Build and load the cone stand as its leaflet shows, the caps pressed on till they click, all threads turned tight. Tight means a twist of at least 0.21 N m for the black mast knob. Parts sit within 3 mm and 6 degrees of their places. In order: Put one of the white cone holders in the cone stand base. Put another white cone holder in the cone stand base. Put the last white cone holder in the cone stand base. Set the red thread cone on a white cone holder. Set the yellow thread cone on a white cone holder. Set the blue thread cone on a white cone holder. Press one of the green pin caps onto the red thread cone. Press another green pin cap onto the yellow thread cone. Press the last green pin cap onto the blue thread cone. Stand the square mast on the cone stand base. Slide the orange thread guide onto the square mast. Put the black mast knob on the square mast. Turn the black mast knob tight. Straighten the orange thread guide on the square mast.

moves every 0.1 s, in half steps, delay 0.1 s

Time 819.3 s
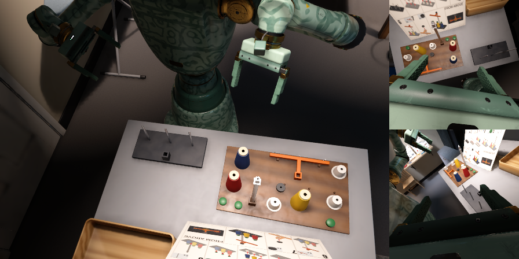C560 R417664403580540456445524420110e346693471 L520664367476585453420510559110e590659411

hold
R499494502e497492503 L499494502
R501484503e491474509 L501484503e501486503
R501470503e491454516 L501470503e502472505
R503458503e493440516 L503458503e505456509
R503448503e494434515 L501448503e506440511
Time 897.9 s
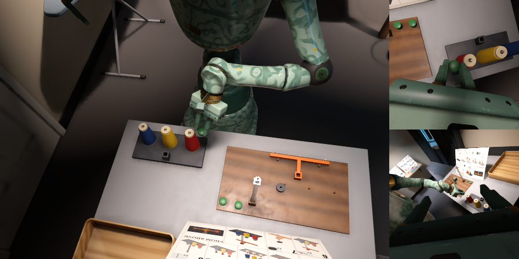C560 R425627417565540435424524439110e377644512 L479719373469587461422500563025e570678395

L465492524500514500500
L484496511
hold
hold
hold
hold
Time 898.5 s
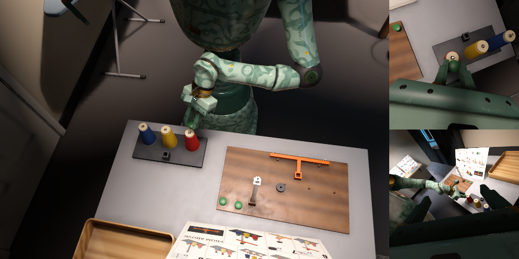C560 R425627417565540435424524439110e377644512 L473718378465587464428500569025e564680395

L497498492
L491498485
L487496479
L488498482
L492506488
L497512497
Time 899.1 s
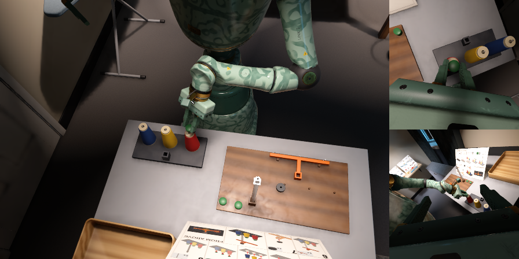C560 R425627417565540435424524439110e377644512 L471717374465587464428500569025e561680393

L502516501
L502516501
hold
L500504500
hold
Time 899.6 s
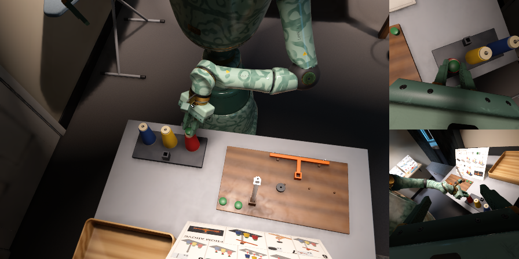C560 R425627417565540435424524439110e377644512 L470721374465587464428500569025e561680393

hold
L502504501
L502508501
L502514501
L502518501
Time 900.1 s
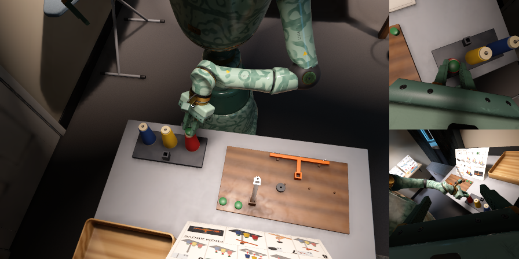C560 R425627417565540435424524439110e377644512 L470721374465586463428500569025e562680393

hold
hold
L502510501
L502504501
L502498501
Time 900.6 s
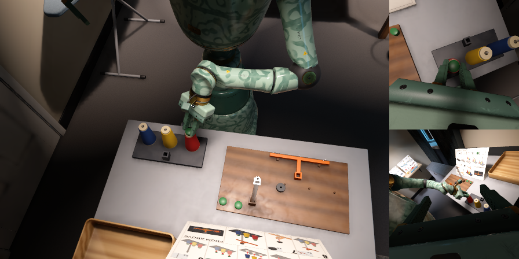C560 R425627417565540435424524439110e377644512 L470721374465586463428500569025e562680393

L502492501
hold
hold
hold
L502490501500500500516
hold
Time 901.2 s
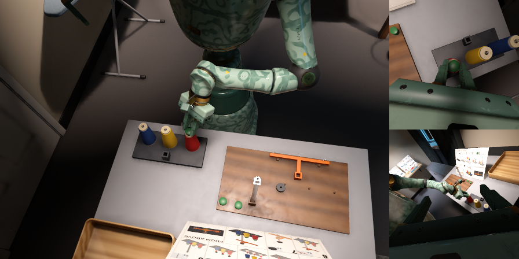C560 R425627417565540435424524439110e377644512 L470721374465587464428500569025e561680393

L501496503
hold
L501494503
L508482506500498500500
L517474505500490500500
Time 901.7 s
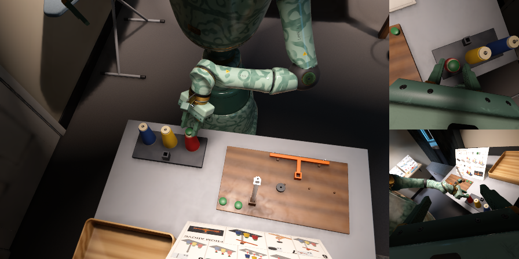C560 R425627417565540435424524439110e377644512 L471720374465587464428500569041e561680393

L525472498499480502500
L527480484497472501500e504510515
L530498467498466499500e499512517
L528514458498462499500
L527520453497460501500
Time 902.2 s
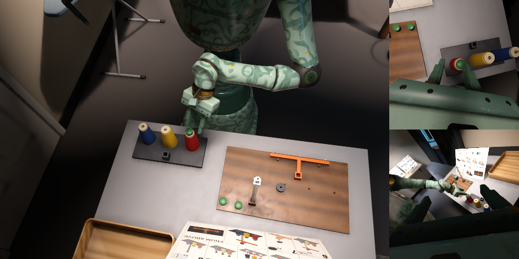C560 R425627417565540435424524439110e377644512 L477715371472586458416500555041e563681395

L528520451498460499500
L528520451498460499500
L527520453497462501500
L529520454497462501500
L529520454498462499503
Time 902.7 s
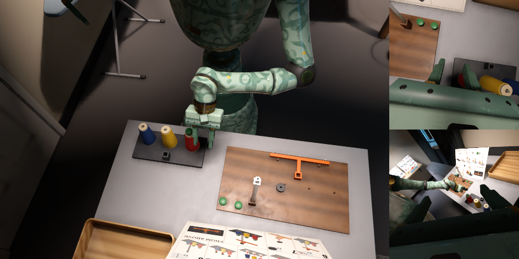C560 R425627417565540435424524439110e377644512 L484721358489586450402500522041e560683398

L529518454498460499500
L529518454497460501500
L528520456497462501500
L529520454498462499500
L528518456498462499500
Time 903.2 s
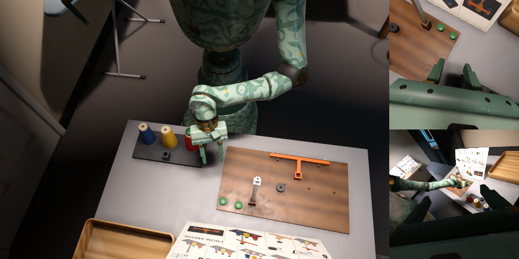C560 R425627417565540435424524439110e377644512 L491726346507585448401500487044e555685399

L528518456498462499500
L528518456498462499500
L529520454498460499500
L530522452498460499500
L531522450498462499500
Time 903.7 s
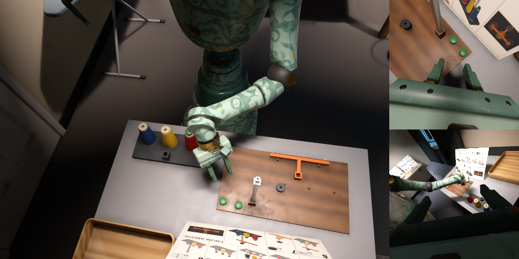C560 R425627417565540435424524439110e377644512 L499732334525585454412500453044e546685397

L531522450498462499500
L533522449498462499500
L531522450497462501500
L528520456497466501500
L522514466498472499500
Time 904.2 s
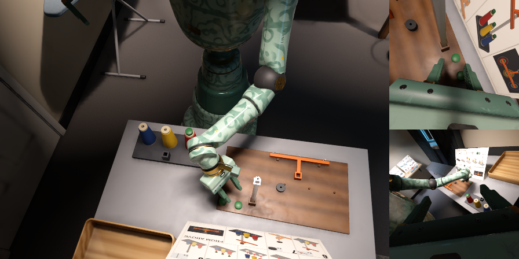C560 R425627417565540435424524439110e377644512 L507738320540584464433501426044e535679390

L514508478498482499500
hold
hold
hold
hold
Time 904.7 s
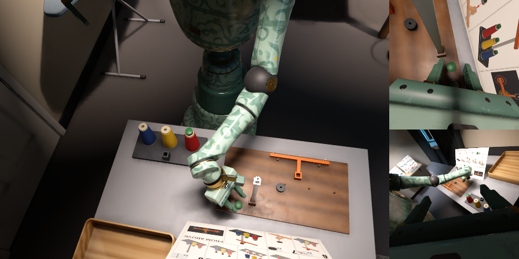C560 R425627417565540435424524439110e377644512 L510741315545584470444500417044e529674385

L502508501
L502520501
L501532503
L501538503
L499534502
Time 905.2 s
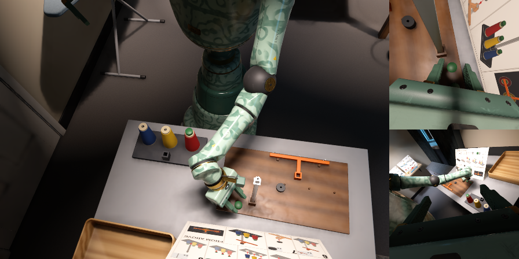C560 R425627417565540435424524439110e377644512 L510745315545584470444500417044e527674385

L499522502
L500510500
hold
hold
L500498500500500500460
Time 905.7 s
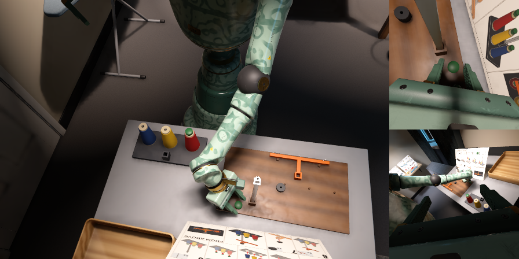C560 R425627417565540435424524439110e377644512 L510750316545584470444500417044e523672384

L500500500500500500460
L500500500500500500465
hold
hold
hold
L499486502500502500500
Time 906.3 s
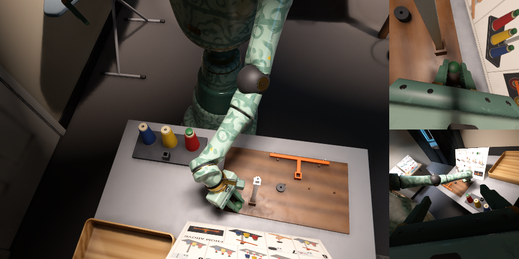C560 R425627417565540435424524439110e377644512 L510750316545584470444500417025e523671384

L497472503500504500500
L486452507500512500500
L470438513500520500500
L452434520500530500500
L438438525501536498500
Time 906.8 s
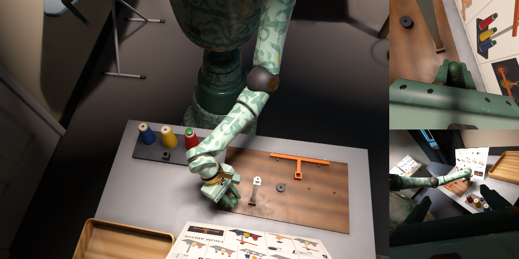C560 R425627417565540435424524439110e377644512 L505739318541584465435500424025e531676387

L430440530501538498500
L429440532500538500500
L430444535500538500500
L431448537500540500500
L432458544501540498500
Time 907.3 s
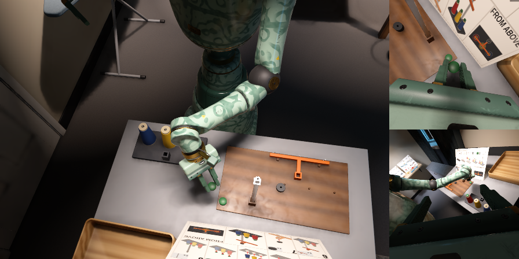C560 R425627417565540435424524439110e377644512 L488724326527584453414500450025e533680392

L433466551501540498500
L432478560500540500500
L434486565502538501500
L440494572502538501500
L442498577500540500500
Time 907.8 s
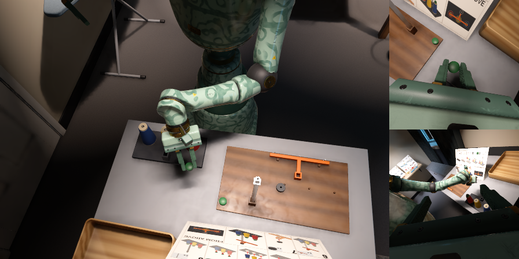C560 R425627417565540435424524439110e377644512 L471717341509584446401500483025e532683396

L446498583500540500500
L452498588502538501500
L458500595502538501500
L462500601500538500500e510510517
L464500600500538500500e506510516
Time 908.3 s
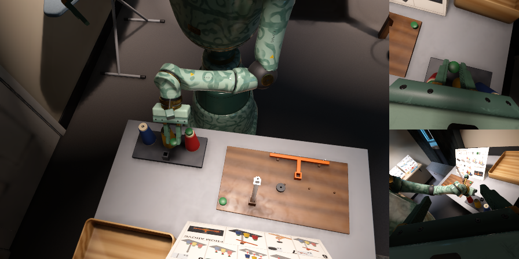C560 R425627417565540435424524439110e377644512 L458717364490584446402500518025e533687402

L470500592501534498500e503510517
L479502567503526499500
L488500543502516501500
L494500519
L498500505500502500500
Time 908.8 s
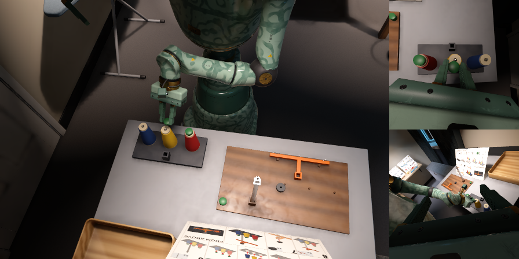C560 R425627417565540435424524439110e377644512 L452717382478584450409500541025e534689405

L500498500
hold
L501500498
L498500490
L493498482
L491498476
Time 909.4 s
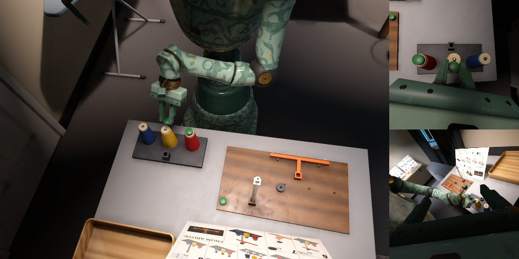C560 R425627417565540435424524439110e377644512 L452717381478584450409500541025e534689405

L491500476
L496504485
L498508495
L500514500
L502516501
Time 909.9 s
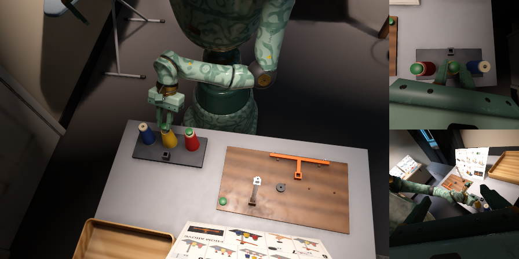C560 R425627417565540435424524439110e377644512 L450718377478584450409500541025e532687402

L502514501
L502512501
hold
hold
hold
